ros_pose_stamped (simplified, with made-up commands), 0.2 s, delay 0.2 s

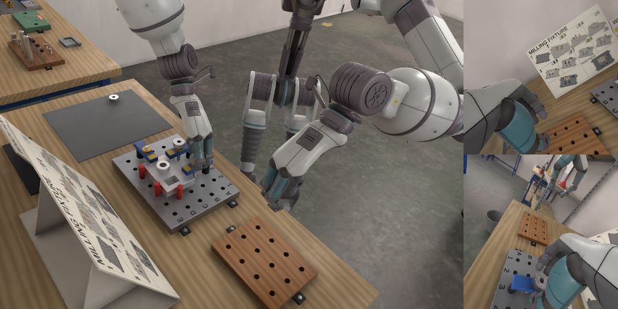R 437 -285 101, 2 0 -100, 91 42 2, 44, tips 22 26 153, 34 90 155, 9 90 154. L 666 -85 226, 0 0 -100, -71 71 0, 28, tips 22 -34 153, 34 -82 155, 9 -82 154. Camera 1188 -231 755, -76 4 -64, -4 99 12
right_pose: {position: {x: 0.4369, y: -0.2848, z: 0.1009}, orientation: {x: 0.538, y: 0.843, z: 0.006, w: 0.008}}
right_gripper: {position: 0.0441}
right_thumb: {thumb_x: 0.0218, thumb_y: 0.0257, thumb_z: 0.1533}
right_index: {index_x: 0.0337, index_y: 0.0901, index_z: 0.1546}
right_middle: {middle_x: 0.0094, middle_y: 0.0903, middle_z: 0.1544}
left_pose: {position: {x: 0.6660, y: -0.0853, z: 0.2263}, orientation: {x: -0.382, y: 0.924, z: -0.001, w: 0.000}}
left_gripper: {position: 0.0276}
left_thumb: {thumb_x: 0.0216, thumb_y: -0.0340, thumb_z: 0.1529}
left_index: {index_x: 0.0342, index_y: -0.0820, index_z: 0.1548}
left_middle: {middle_x: 0.0087, middle_y: -0.0821, middle_z: 0.1541}

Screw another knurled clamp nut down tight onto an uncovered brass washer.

right_pose: {position: {x: 0.4373, y: -0.2838, z: 0.1009}, orientation: {x: 0.330, y: 0.944, z: 0.010, w: 0.001}}
right_gripper: {position: 0.0439}
right_thumb: {thumb_x: 0.0216, thumb_y: 0.0248, thumb_z: 0.1534}
right_index: {index_x: 0.0338, index_y: 0.0903, index_z: 0.1547}
right_middle: {middle_x: 0.0095, middle_y: 0.0902, middle_z: 0.1544}
left_pose: {position: {x: 0.6661, y: -0.0850, z: 0.2265}, orientation: {x: -0.382, y: 0.924, z: -0.001, w: 0.000}}
left_gripper: {position: 0.0275}
left_thumb: {thumb_x: 0.0217, thumb_y: -0.0341, thumb_z: 0.1529}
left_index: {index_x: 0.0342, index_y: -0.0819, index_z: 0.1549}
left_middle: {middle_x: 0.0087, middle_y: -0.0820, middle_z: 0.1542}
